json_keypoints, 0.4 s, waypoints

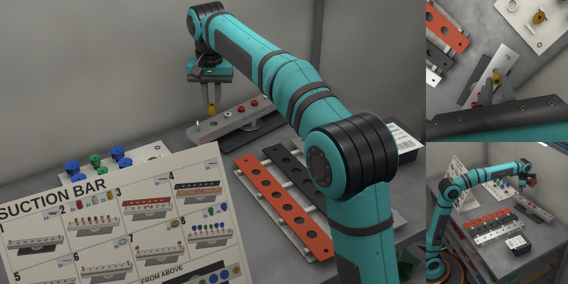R 799 -203 134, 0 1 -100, 73 68 0, 19. Base. Camera -109 515 849, 64 -50 -59, -64 -76 -4
{"arm": {"points": [799.9, -204.5, 253.6, 785.2, -216.6, 133.6, 813.5, -190.3, 133.7]}, "base": [0.0, 0.0, 0.000]}

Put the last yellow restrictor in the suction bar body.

{"arm": {"points": [799.0, -208.1, 229.6, 790.9, -214.6, 109.7, 805.6, -201.0, 109.6]}, "base": [0.1, -0.1, 0.000]}
